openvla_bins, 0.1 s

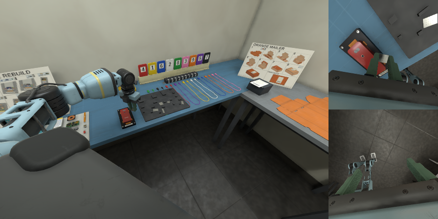R 458 205 130, 0 73 68, 88 32 -35, 110. L -191 -7 730, 0 73 68, 89 31 -33, 22. Base. Head 29 43. Camera 1380, 0 -73 -68

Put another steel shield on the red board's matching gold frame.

128 128 128 128 128 128 255 128 128 128 128 128 128 41 128 130 130 128 128
